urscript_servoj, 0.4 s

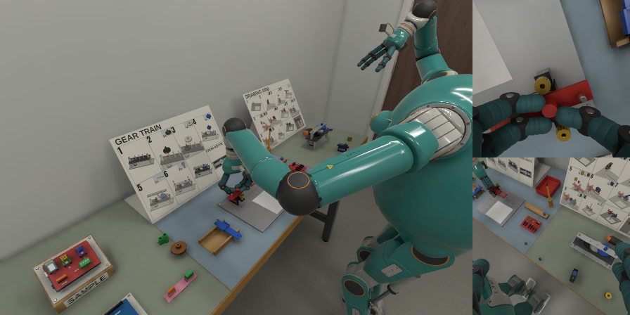R joints 66 91 13 136 -56 90 -48, 287 -199 405, 45 44 -78, 61 -79 -9, 126, tips 0 -75 146, 12 74 147, -12 74 147. L joints 48 69 -27 94 -104 98 93, 471 401 59, -1 0 -100, 41 91 -1, 5, tips 0 12 130, 12 -14 131, -12 -6 131. Torso joints 465. Base. Camera 31 897 589, 57 -64 -51, -76 -65 -2
servoj([1.1479, 1.5954, 0.2253, 2.3801, -0.9820, 1.5702, -0.8360]) # right
rq_move(0) # right
set_thumb([0.000, -0.075, 0.146]) # right
set_index([0.012, 0.074, 0.147]) # right
set_middle([-0.012, 0.074, 0.147]) # right
servoj([0.8368, 1.2055, -0.4795, 1.6364, -1.8213, 1.7104, 1.6198]) # left
rq_move(245) # left
set_thumb([0.000, 0.012, 0.130]) # left
set_index([0.012, -0.014, 0.131]) # left
set_middle([-0.012, -0.006, 0.131]) # left
set_torso([0.465])
set_base([0.000, 0.000, 0.0000])

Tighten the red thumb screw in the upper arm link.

servoj([1.1466, 1.5949, 0.2276, 2.3804, -0.9815, 1.5710, -0.8355]) # right
servoj([0.8592, 1.2443, -0.5410, 1.6577, -1.7802, 1.6693, 0.8499]) # left
rq_move(255) # left
set_thumb([0.000, 0.004, 0.125]) # left
set_index([0.012, -0.005, 0.127]) # left
set_middle([-0.012, -0.002, 0.127]) # left
